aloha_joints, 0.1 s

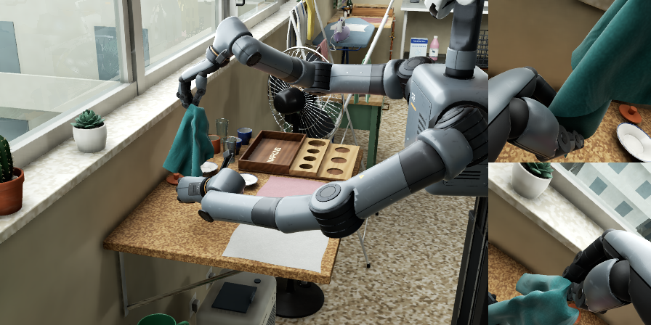R joints 69 45 -41 94 47 -96 60, 682 -150 321, 0 1 -100, 98 -20 0, 0, tips 12 53 120, 24 58 125, 6 63 123, -13 56 121. L joints 57 29 -65 60 -84 14 -144, 682 -111 94, 1 -83 -56, -100 0 -1, 0, tips 17 -36 124, 24 -52 125, 6 -51 125, -13 -52 121. Torso joints 735. Base. Camera 448 1346 794, 6 -92 -39, -100 -7 0
[0.992, 0.500, -1.136, 1.040, -1.466, 0.242, -2.516, 0.00, 0.017, -0.036, 0.124, 0.024, -0.052, 0.125, 0.006, -0.051, 0.125, -0.013, -0.052, 0.121, 1.196, 0.786, -0.720, 1.639, 0.820, -1.681, 1.039, 0.00, 0.012, 0.053, 0.120, 0.024, 0.058, 0.125, 0.006, 0.063, 0.123, -0.013, 0.056, 0.121, 0.735, 0.000, 0.000, 0.000]

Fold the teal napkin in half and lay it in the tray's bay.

[0.992, 0.500, -1.137, 1.040, -1.466, 0.242, -2.516, 0.00, 0.017, -0.044, 0.123, 0.024, -0.047, 0.124, 0.006, -0.047, 0.125, -0.012, -0.048, 0.121, 1.196, 0.786, -0.720, 1.639, 0.820, -1.681, 1.039, 0.00, 0.021, 0.076, 0.106, 0.023, 0.037, 0.116, 0.006, 0.058, 0.121, -0.013, 0.056, 0.121, 0.735, 0.000, 0.000, 0.000]
